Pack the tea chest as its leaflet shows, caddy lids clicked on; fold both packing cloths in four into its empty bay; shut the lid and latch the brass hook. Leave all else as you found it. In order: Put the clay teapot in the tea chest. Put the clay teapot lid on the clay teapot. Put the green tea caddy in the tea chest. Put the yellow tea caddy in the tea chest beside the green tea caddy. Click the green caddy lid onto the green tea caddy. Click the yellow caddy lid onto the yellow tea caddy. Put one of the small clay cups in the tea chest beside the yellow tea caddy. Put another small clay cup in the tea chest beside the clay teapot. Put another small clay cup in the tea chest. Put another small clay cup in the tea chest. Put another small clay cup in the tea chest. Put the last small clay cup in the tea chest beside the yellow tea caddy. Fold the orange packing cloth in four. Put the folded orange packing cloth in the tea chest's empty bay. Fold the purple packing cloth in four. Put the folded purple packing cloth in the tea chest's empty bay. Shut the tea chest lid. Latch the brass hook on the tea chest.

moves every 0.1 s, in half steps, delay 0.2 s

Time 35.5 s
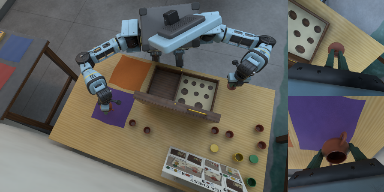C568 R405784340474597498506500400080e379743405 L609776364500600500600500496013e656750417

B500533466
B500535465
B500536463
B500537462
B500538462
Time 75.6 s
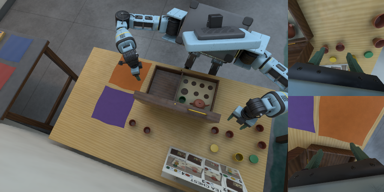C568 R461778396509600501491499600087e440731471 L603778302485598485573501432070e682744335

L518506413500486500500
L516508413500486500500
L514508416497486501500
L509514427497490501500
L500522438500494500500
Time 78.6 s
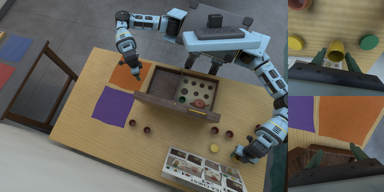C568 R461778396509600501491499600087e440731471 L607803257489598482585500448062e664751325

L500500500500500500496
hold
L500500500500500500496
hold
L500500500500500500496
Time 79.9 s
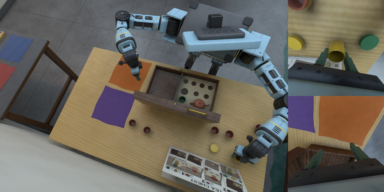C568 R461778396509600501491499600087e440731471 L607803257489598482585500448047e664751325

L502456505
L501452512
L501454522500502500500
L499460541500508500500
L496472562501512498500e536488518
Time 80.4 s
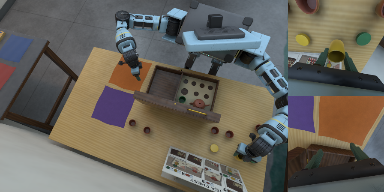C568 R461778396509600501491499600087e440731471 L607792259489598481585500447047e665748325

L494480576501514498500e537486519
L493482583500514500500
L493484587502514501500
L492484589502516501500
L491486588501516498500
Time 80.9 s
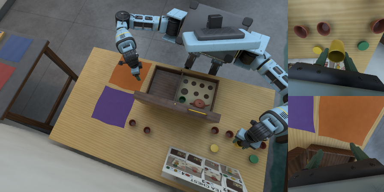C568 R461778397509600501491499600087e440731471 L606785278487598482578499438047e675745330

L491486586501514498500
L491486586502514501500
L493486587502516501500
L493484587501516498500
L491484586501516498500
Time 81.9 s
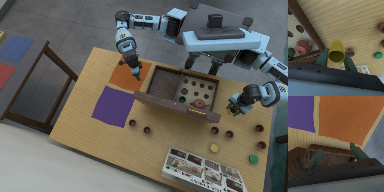C568 R461778396509600501491499600087e440731471 L600777323483598487559499419047e684742337

L432500557500506500500
L430500556502506501500
L430500556502508501500
L430500556500508500500e406480466
L430500556500506500500
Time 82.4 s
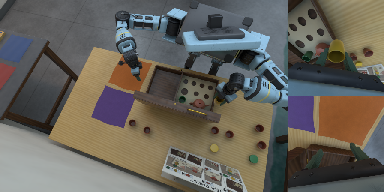C568 R461778396509600501491499600087e440731471 L582777342483598489553500415047e666739325

L429500555501506503500
L429504553501506503500
L428508546
L424512540
L423516539
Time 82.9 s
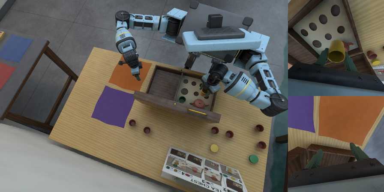C568 R461778396509600501491499600087e440731471 L563778357482598490548500412047e638735319

L423520538e409498511
L430524534
L439526527
L456534519
L473540512
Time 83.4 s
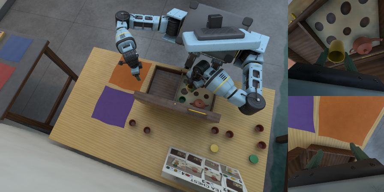C568 R461778397509600501491499600087e440731471 L543783367482598489548499412047e612735321

L487540505
L495536502
L497526501
L500516500
L500508500
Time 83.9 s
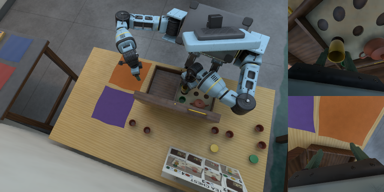C568 R461778396509600501491499600087e440731471 L537794369482598489548499412047e604741323

hold
hold
hold
L501504498
L501510498
L503514499
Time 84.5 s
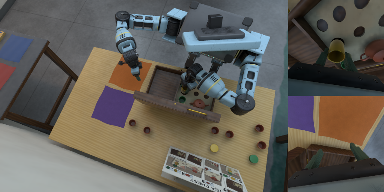C568 R461778396509600501491499600087e440731471 L537795369481598489548499412047e604743323

L503512499
L501508498
hold
L500500500
hold
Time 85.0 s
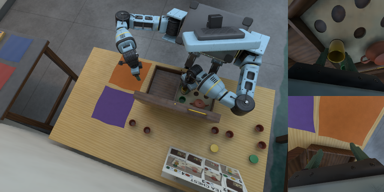C568 R461778396509600501491499600087e440731471 L537798369482598489548499412047e604744323

hold
L500502500
L500506500
L500508500
L500506500
L500506500
L500506500
L500506500
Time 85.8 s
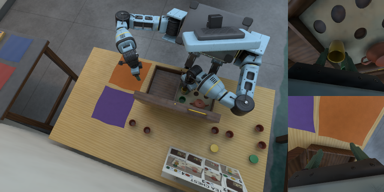C568 R461778396509600501491499600087e440731471 L537799369482598489548499412047e604745323

L500508500
L500508500
L500500500
hold
hold
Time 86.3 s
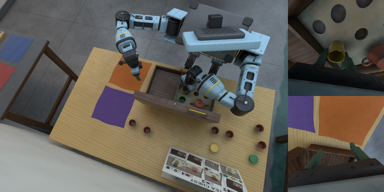C568 R461778396509600501491499600087e440731471 L537801369481598489548500412047e604746323

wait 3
L500500500502500501511
hold
L500500500500500500500
hold
L500498500
L502490501
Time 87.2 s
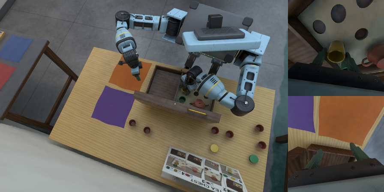C568 R461778396509600501491499600087e440731471 L537801369481598490548500412058e605746322

L502480501
L502468501
L503456499
L507448499
L516450494501498498500
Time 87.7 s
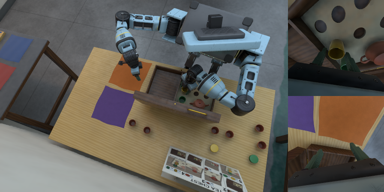C568 R461778396509600501491499600087e440731471 L538796369481598490548500412058e605744322

L532458484502498496500
L550466472502496495503
L563472463504494495500e569484488
L572478458505492494500e583488487
L575484455503492493500e588496490
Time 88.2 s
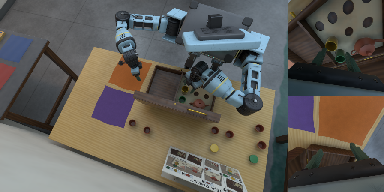C568 R461778397509600501491499600087e440731471 L544784366483598491549500413061e612738321

L574488453503490493500e590498495
L573494450502488495500
L572498447502488496503
L571500447502488496500
L571502447504488495500
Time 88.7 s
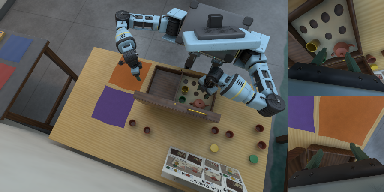C568 R461778396509600501491500600087e440731471 L565780353489599493557501418061e637737319

L572502447504488495500
L573500446502486496503
L573500446502486496500
L572500447502488496500
L571500447502488496500
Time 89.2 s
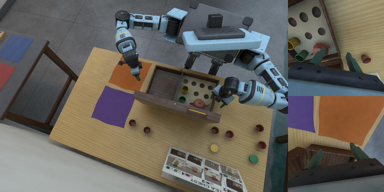C568 R461778396509600501491499600087e440731471 L584780338492600495566501425067e662740324

L568502443502488496500
L560504437502490496500
L551506431502490496500
L543508425502490496500e522500514
L536508422501492498503e510496507
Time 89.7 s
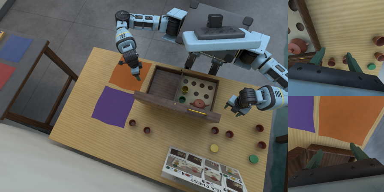C568 R461778397509600501491500600087e440731471 L603780322495600497574501433067e680743333

L533508418501492498500
L533510418501492498500
L533510418501492498500
L532510420500492500500
L532510420500492500500
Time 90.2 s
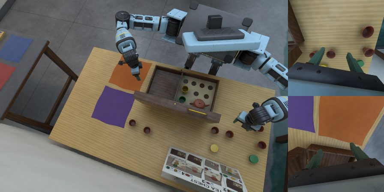C568 R461778397509600501491499600087e440732471 L614783301498600498579501439070e682744335

L533510418501492498500
L533510418501492498500
L531512417501492498500
L530514419501492498500
L527518427501492498500e464496482
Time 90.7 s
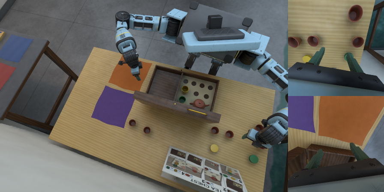C568 R461778396509600501491499600087e440732471 L623786278499600500584501446070e678745332

L521524439
L515532452498498499500
L510542465
L504540473
L502530481
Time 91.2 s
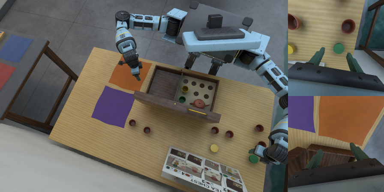C568 R461778396509600501491499600087e440731471 L631791260500600501587501450070e668745326

L501520489
hold
hold
hold
L501500498
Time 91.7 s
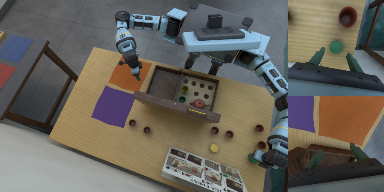C568 R461778396509600501491499600087e440731471 L631799256500600500587500450070e665748325

L501502498
L499508502
L501516503
L503524503499498502500
L503530503499498502497
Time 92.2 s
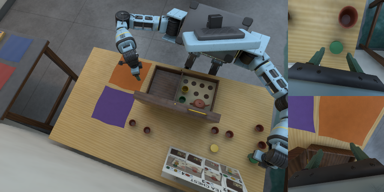C568 R461778396509600501491499600087e440731471 L631800256500600500587500450070e665748325

L501530503
L499524502500500500497
L500518500
L500512500
hold
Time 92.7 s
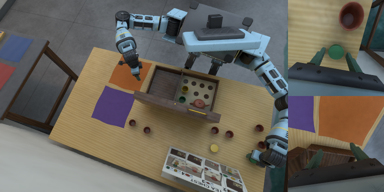C568 R461778396509600501491499600087e440731471 L632807256499600500587500451066e666751326

hold
L500500500500500500460
L500500500500500500460
L500500500500500500460
L500500500500500500490
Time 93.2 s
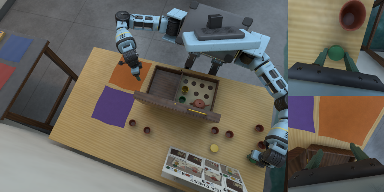C568 R461778396509600501491499600087e440731471 L632808256499600500587500451048e666752326

L500500500500500500490
L500500500500500500490
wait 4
L500492500
L502482501
L501466503
L500454504
L500450509
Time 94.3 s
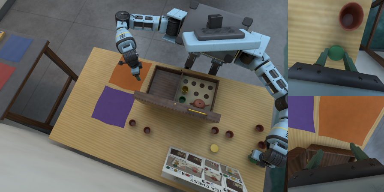C568 R461778396509600501491499600087e440731471 L632805257499600500587500451047e666751326

L498452514e508476502
L489458533501502498500
L479466550500504500500
L472474566500506500500
L468480575
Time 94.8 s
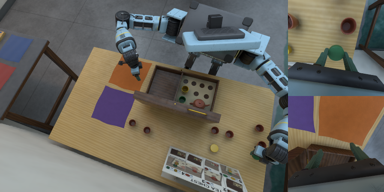C568 R461778396509600501491499600087e440731471 L630793262500600500587500450047e670746327

L466484579502504501500
L466484579502506501500
L465484581500506500500
L464484583501506498500
L465484581503506499500e510488507
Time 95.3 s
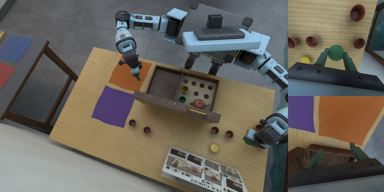C568 R461778396509600501491499600087e440731471 L621788283500600499584500446047e678745332

L464484578502506501500
L465484581
L465484581502504501500
L464484578502506501500
L461484577502506501500
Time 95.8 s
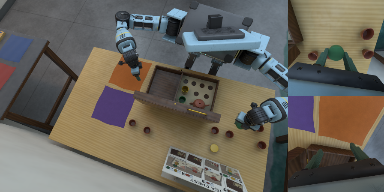C568 R461778396509600501491499600087e440731471 L612784303500600499582500442047e681744334

L453486573500506500500
L446488565
L435492556502504501500
L427494548502506501500e431486464
L424494546e424482465
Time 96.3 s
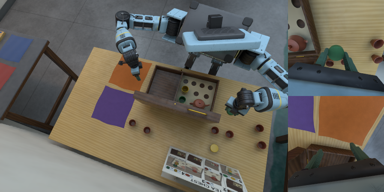C568 R461778397509600501491499600087e440731471 L599779325500600499579500438047e675742330

L423494544500504500500
L423496544502504501500
L421496543502504501500
L422496541500504500500
L421498539499504502500
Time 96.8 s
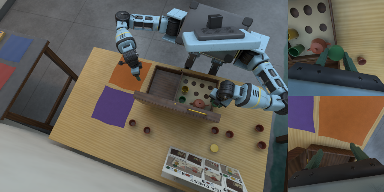C568 R461778396509600501491499600087e440731471 L578778338500600500576500435047e654739321

L417502532e412486495
L416506525
L415510523502500501500
L416514521502500501500
L415512518
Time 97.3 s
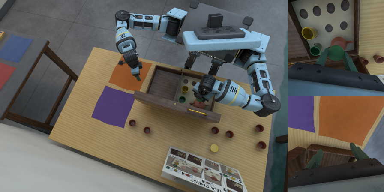C568 R461778396509600501491499600087e440730471 L555778347500600500575500433047e628736319

L422514517
L437520513
L455526508
L474530504
L488528501
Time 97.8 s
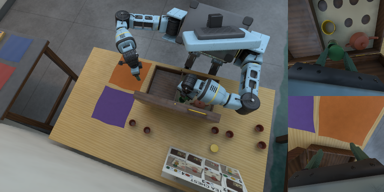C568 R461778397509600501491499600087e440730471 L535783351500600500575500433047e607738322

L496522498
L498514499
L500506500
Le503492499
hold
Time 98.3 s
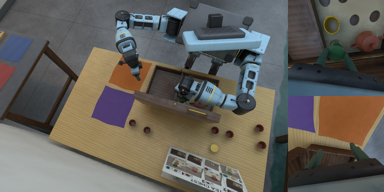C568 R461778396509600501491499600087e440730471 L532789351500600500575500433047e604741323

hold
hold
L501504498
L501510498
L499512497
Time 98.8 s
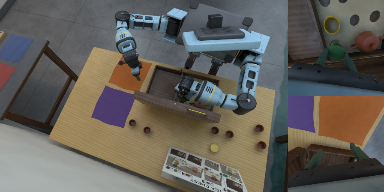C568 R461778396509600501491499600087e440731471 L533789351500600500575500433047e604740323

L499510497
L501508498
L501508498
L500506500
L500506500
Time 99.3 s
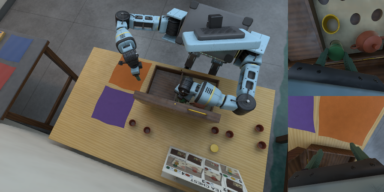C568 R461778396509600501491499600087e440731471 L533792351500600500575500433047e604742323

L500506500
L500506500
L500506500
L500506500
L500506500
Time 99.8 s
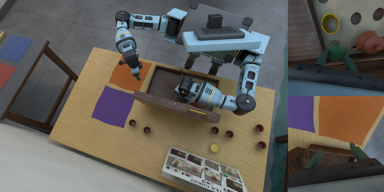C568 R461778396509600501491499600087e440731471 L533794351500600500575500433047e604743323

L500508500
L500500500
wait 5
L500502500
L500508500
L500514500
L500518500
L500518500
L500520500
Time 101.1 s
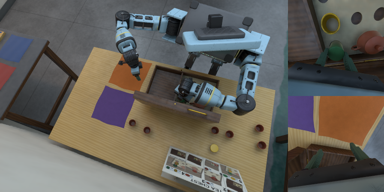C568 R461778397509600501491500600087e440731471 L532794351499600500575500433047e604743323

L500522500
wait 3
L500508500
L500514500
hold
L502512501
L500508500
L500506500
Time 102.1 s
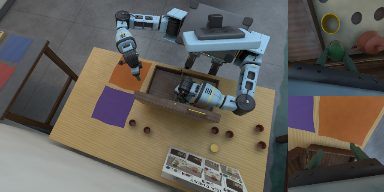C568 R461778397509600501491499600087e440731471 L532794351500600500575500433047e604744323

hold
hold
L502502501
L502498501
L500496500
L500492500
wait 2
